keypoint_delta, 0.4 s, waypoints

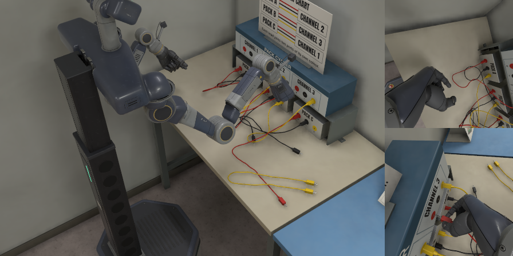R 323 1237 1496, 27 68 68, 45 54 -71, 3, tips 17 34 124, 16 58 125, 7 45 62, -10 43 56, -22 42 51. L -115 1236 1717, 83 44 -35, 15 -78 -60, 13, tips 15 -27 124, 15 -67 125, 7 -44 74, -10 -40 66, -21 -39 60. Base. Camera 2266, -4 69 72, 100 6 0

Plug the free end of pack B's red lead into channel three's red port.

R515495502482510496479505503t501511497i502488496m500500500r500500500l501499500 L500500500500496498499503503t500500500i500500500m500500500r500500500l500500500 B500500500
